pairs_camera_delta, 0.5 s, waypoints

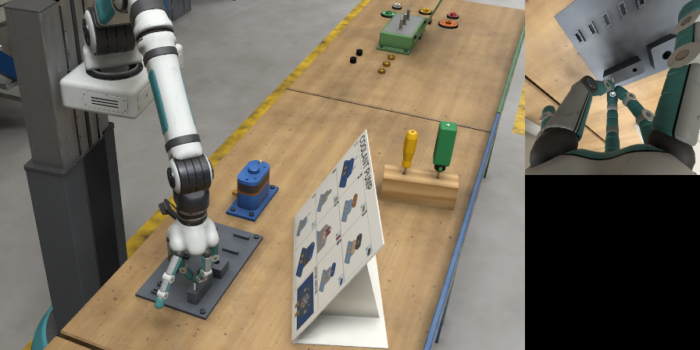R -142 208 1405, -3 84 55, 97 15 -18, 1, tips 0 -8 145, 108 -35 133, 6 7 145, -5 7 145, -108 -35 133. Base. Camera 1020, 3 -84 -55

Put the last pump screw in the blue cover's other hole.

position x=+20 y=-81 z=+19 rotation rx=-0.3 ry=+10.4 rz=+6.9 grip=-1 thumb thumb_x=+0 thumb_y=+6 thumb_z=-3 index index_x=-11 index_y=+4 index_z=+8 middle middle_x=-4 middle_y=-4 middle_z=-2 ring ring_x=+4 ring_y=-5 ring_z=-3 little little_x=+11 little_y=+4 little_z=+8 | base forward=+0 left=+0 turn_left=+0.0
